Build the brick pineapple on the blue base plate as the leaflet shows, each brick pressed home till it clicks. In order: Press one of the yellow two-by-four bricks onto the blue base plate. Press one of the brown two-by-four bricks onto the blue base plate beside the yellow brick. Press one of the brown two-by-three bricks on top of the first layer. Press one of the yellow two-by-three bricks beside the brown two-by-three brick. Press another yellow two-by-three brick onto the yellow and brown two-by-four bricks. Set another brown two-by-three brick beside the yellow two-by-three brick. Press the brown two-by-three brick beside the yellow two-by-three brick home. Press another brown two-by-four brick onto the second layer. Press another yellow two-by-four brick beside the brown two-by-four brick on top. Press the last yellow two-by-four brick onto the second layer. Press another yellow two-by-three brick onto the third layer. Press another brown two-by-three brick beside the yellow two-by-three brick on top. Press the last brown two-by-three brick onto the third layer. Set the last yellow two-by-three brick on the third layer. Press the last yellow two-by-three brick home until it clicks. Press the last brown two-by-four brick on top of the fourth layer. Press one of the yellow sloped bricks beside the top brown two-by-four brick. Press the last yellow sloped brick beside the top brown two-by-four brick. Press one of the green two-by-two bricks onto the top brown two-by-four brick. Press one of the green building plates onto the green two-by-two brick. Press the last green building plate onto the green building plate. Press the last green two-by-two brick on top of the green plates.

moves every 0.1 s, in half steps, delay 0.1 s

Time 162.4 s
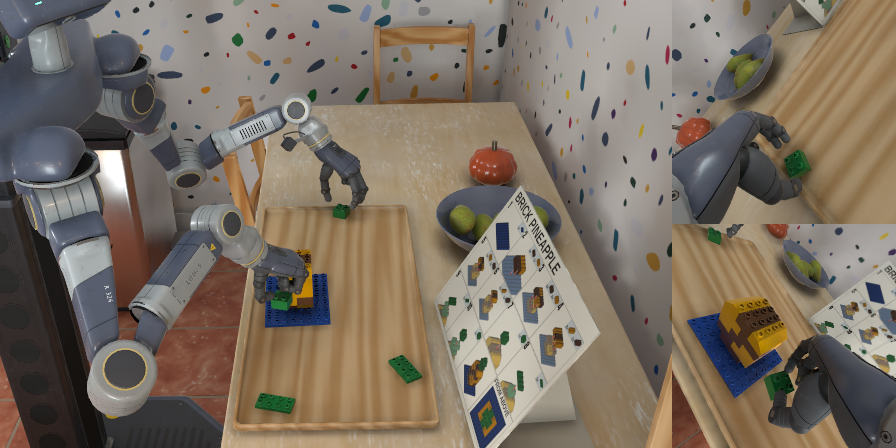C532 R472722543500600500586500550015t517525607i517567608m506544566r490541558l479541553e420696459 L500735648500600500409500542051t515486624i524421625m506421625r490460566l479461560e408716658

R515438576500468500500e595456542
R517466583500468500500m500501498r500501499e582468550
R516492578500470500500
R513510558501478498500
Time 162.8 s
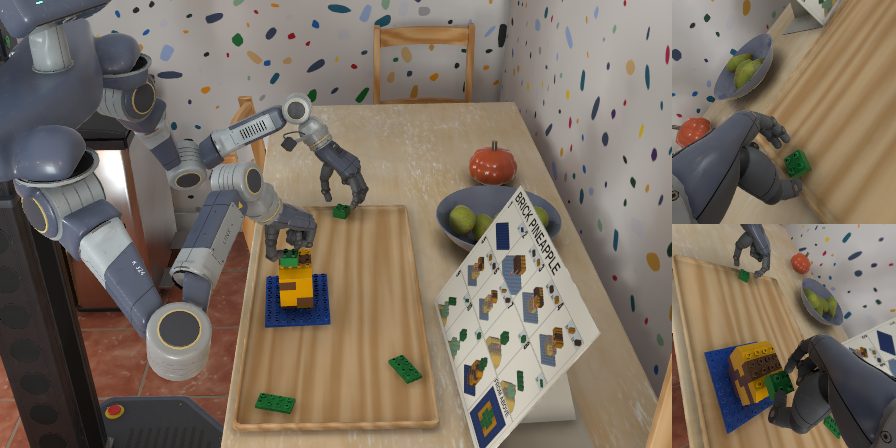C532 R477711561499600499570501571016t517525607i517567608m506545563r490542556l478542551e443686470 L501735648500600500409500542051t515486624i524421625m506421625r490460566l479461560e408716658

R506514536501488498500
R501510516
hold
hold
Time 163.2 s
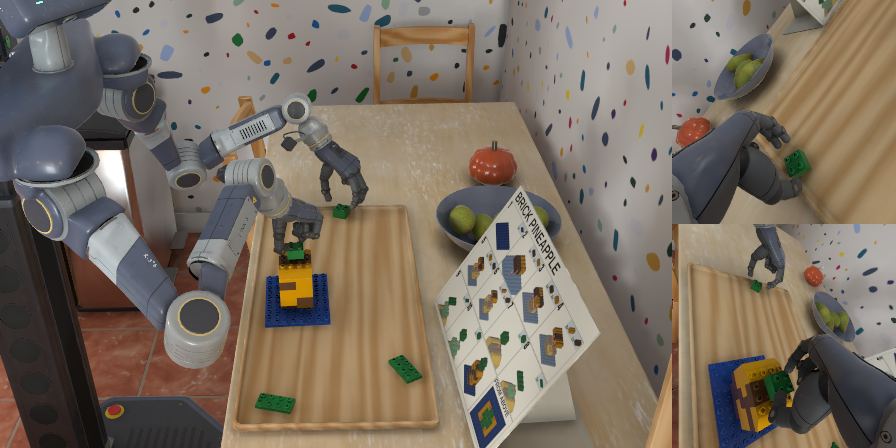C532 R478713566500600499566501575016t517525607i517567608m506545562r490542556l478542551e446686474 L500735648500600500409500542051t515486624i524421625m506421625r490460566l479461560e408716658

R498500499
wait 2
R497508498508500503500
R495514497511502505500
R494510498508502503500
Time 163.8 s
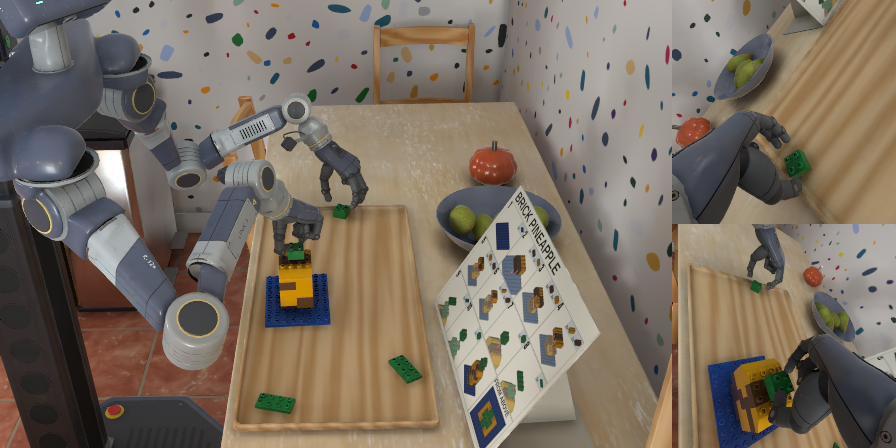C532 R478715566498600503567499575016t517525607i517567608m506545562r490542556l478542551e443689473 L500735648500600500409500542051t515486624i524421625m506421625r490460566l479461560e408716658

R493502500
R497502500
R504506501
R501512498
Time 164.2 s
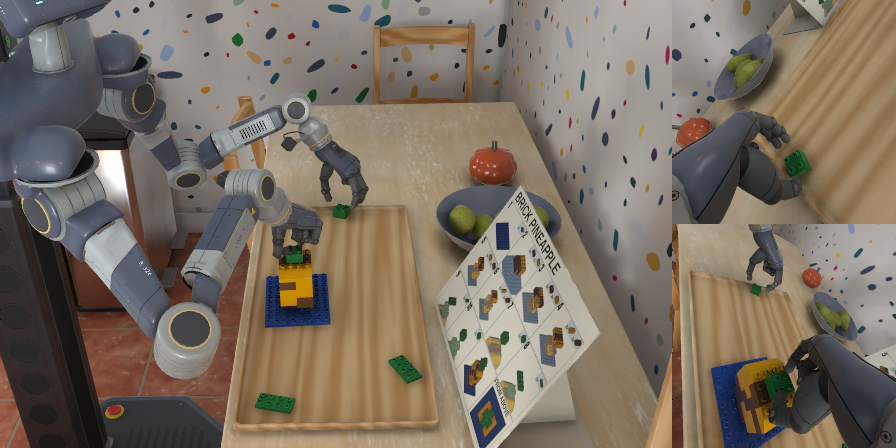C532 R477715567498600505567498574016t517525607i517567608m506545562r490542556l478542551e442690472 L501735648500600500409500542051t515486624i524421625m506421625r490460566l479461560e408716658

R498518499
R496518499
R497512500
R497506500
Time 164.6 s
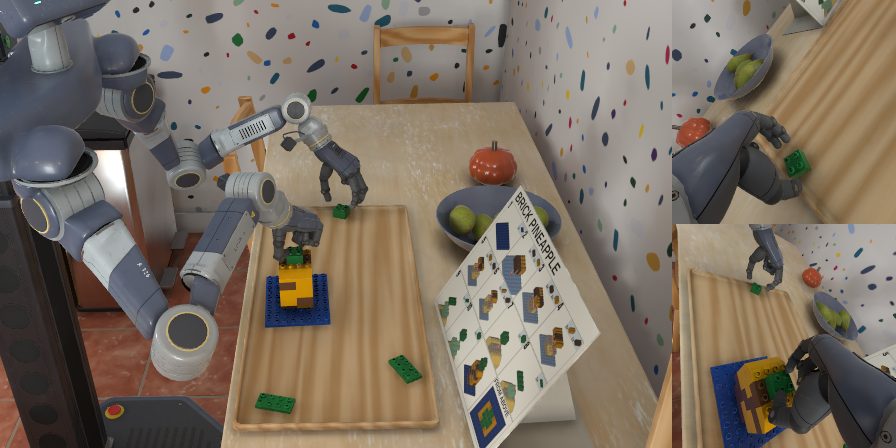C532 R478716566498600506567497574016t517525606i517567607m506545562r490542556l478542551e441691472 L500735648500600500409500542051t515486624i524421625m506421625r490460566l479461560e408716658

R497502500
R497500500
hold
hold
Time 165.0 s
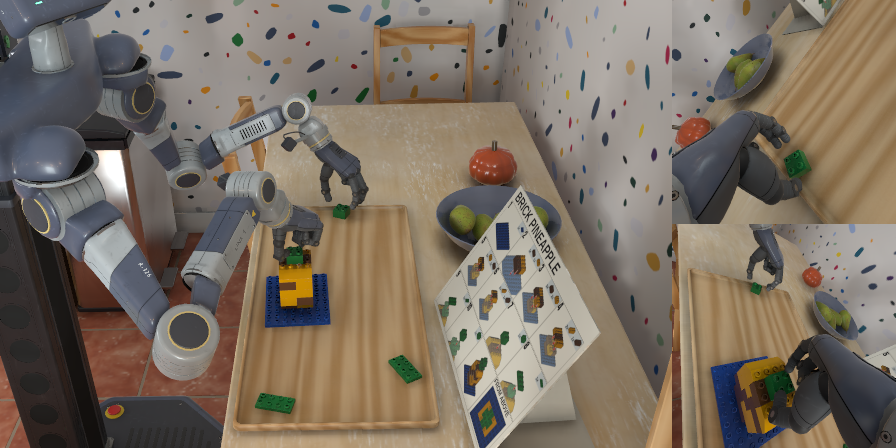C532 R478716566498600505567498574016t517525607i517567608m506545562r490542556l478542551e441691472 L501735648500600500409500542051t515486624i524421625m506421625r490460566l479461560e408716658

Rt500503499i500497499
R497500500t500500499i500499500
Rt500498500i500502500
R497498500t500497500i500503500
R498488499t499496500i499505500
R497476493500496500500m500499504r500498502l500499501e507482493
R496478470501482498500t500499500m500498507r500498506l500499503e488482472
